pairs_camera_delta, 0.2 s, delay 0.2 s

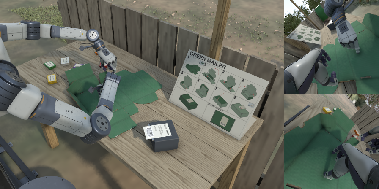R -209 33 1429, 1 77 64, -53 -54 66, 48, tips 14 4 125, 13 90 126, 6 44 73, -10 41 64, -22 39 58. L -189 -125 1496, 7 80 60, -76 -34 55, 26, tips 16 -19 109, 16 -76 111, 6 -43 75, -10 -40 66, -21 -39 59. Base. Camera 956, -1 -77 -64

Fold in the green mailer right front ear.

R: position x=-1 y=-46 z=-56 rotation rx=+2.0 ry=+2.7 rz=+2.9 grip=-48 thumb thumb_x=+4 thumb_y=+26 thumb_z=-7 index index_x=+4 index_y=-27 index_z=-12 middle middle_x=+0 middle_y=+0 middle_z=-2 ring ring_x=+0 ring_y=+0 ring_z=-1 little little_x=+1 little_y=+0 little_z=-1 | L: position x=-11 y=+6 z=-12 rotation rx=+0.7 ry=+0.6 rz=+1.7 grip=+28 thumb thumb_x=-1 thumb_y=+19 thumb_z=+16 index index_x=-1 index_y=-18 index_z=+15 middle middle_x=+0 middle_y=+0 middle_z=+0 ring ring_x=+0 ring_y=+0 ring_z=+0 little little_x=+0 little_y=+0 little_z=+0 | base forward=+0 left=+0 turn_left=+0.0
